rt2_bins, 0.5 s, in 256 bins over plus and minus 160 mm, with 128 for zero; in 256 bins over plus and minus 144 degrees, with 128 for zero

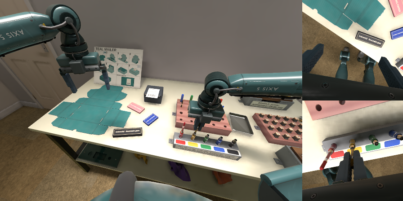R 363 -263 127, 0 0 -100, -39 -92 0, 6. L 506 139 281, 0 0 -100, 0 -100 0, 110. Base. Camera 113 -16 513, 76 -14 -64, -19 -98 0

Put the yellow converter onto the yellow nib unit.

0 128 128 123 128 128 128 255 128 128 128 128 128 128 0 128 128 128
